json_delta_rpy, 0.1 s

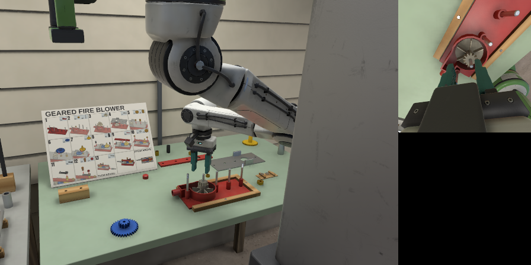R 688 -234 113, 1 -1 -100, -71 -71 0, 40. Base. Camera -208 242 609, 84 -43 -33, -45 -89 4

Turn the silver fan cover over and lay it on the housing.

{"arm": {"position": {"x": 17.7, "y": 7.7, "z": 1.8}, "grip": 0.30}}
